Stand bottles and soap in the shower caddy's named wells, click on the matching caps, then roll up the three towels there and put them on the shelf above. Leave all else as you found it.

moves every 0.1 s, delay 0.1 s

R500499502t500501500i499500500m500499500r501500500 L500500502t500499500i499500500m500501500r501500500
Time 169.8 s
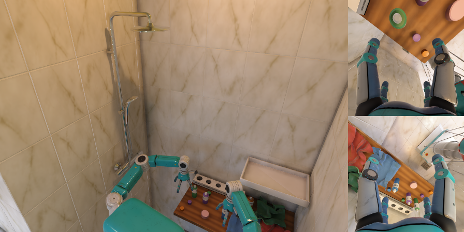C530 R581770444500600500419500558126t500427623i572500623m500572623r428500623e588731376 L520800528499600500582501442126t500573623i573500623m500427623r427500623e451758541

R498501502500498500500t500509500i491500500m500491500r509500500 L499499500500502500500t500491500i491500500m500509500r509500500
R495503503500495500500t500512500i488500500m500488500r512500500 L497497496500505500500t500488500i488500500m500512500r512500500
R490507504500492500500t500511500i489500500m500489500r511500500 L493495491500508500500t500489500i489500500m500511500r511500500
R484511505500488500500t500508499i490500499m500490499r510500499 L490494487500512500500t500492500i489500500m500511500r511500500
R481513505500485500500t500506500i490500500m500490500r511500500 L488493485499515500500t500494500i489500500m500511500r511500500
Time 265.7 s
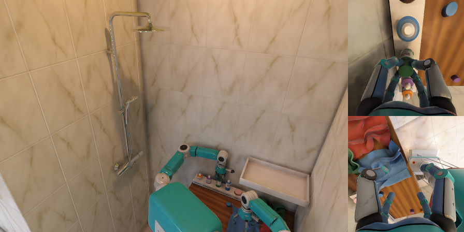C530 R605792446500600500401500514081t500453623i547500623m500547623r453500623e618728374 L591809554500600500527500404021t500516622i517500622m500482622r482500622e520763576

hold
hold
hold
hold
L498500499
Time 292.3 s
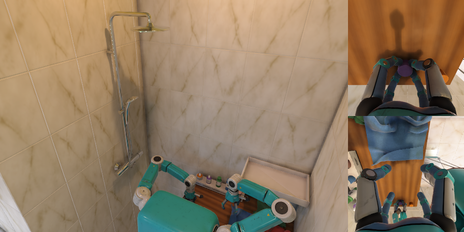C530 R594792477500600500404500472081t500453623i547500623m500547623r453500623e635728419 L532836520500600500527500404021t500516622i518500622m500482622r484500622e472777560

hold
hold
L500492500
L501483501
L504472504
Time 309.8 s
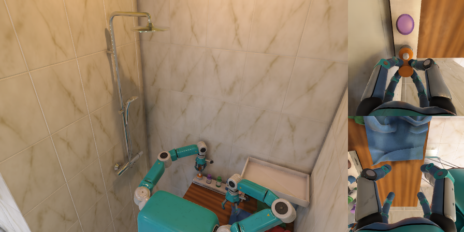C530 R594792477500600500404500472081t500453623i547500623m500547623r453500623e635728419 L556804573500600500527500404021t500516622i516500622m500481622r482500622e487762553

L500498499
hold
hold
L500500499i465499472m500538470r537499470
L500502499
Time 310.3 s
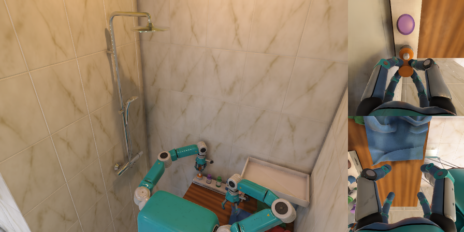C530 R594792477500600500404500472081t500453623i547500623m500547623r453500623e635728419 L556804572500600500527500404021t500516622i516500622m500481622r482500622e487762553

L500505499
L500507499
L500508499
L500508498
L500508498
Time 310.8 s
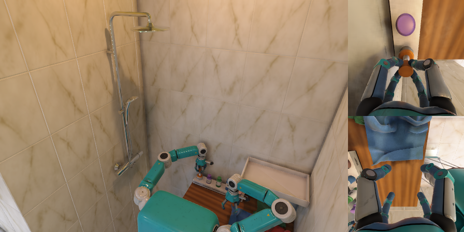C530 R594792477500600500404500472081t500453623i547500623m500547623r453500623e635728419 L556808572500600500527500404021t500516622i516500622m500481622r482500622e487764554

L500507499
L500507499
L500507499
L500508499
L500508499
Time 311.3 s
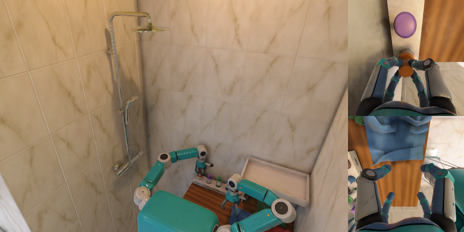C530 R594792477500600500404500472081t500453623i547500623m500547623r453500623e635728419 L556813572500600500527500404021t500516622i516500622m500481622r482500622e487767554

L499508499
L499507500
L500506500
L500503499
L500502499
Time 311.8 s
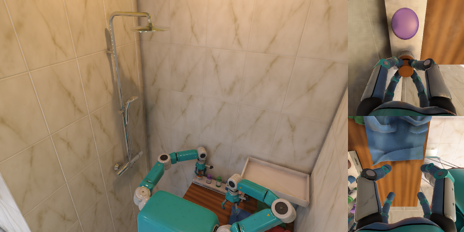C530 R594792477500600500404500472081t500453623i547500623m500547623r453500623e635728419 L556817572500600500527500404021t500516622i516500622m500481622r482500622e486769555

hold
hold
L500504499
L500506499
L500508499i465499473m500538469r537499471
